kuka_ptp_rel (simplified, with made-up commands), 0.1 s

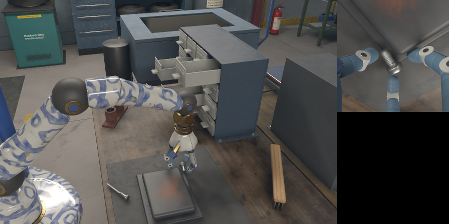R joints -22 37 18 76 -12 68 -104, 511 303 28, 0 1 -100, -82 57 0, 43, tips 0 -30 146, 26 15 147, -26 15 147. Torso joints 524. Camera 706 -448 729, -27 81 -53, 95 31 0

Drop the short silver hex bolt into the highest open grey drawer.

GRIP(42.3)
SET_thumb({thumb_x 0.0, thumb_y 2.1, thumb_z 0.0})
SET_index({index_x -2.1, index_y -1.1, index_z -0.1})
SET_middle({middle_x 2.1, middle_y -1.0, middle_z 0.0})
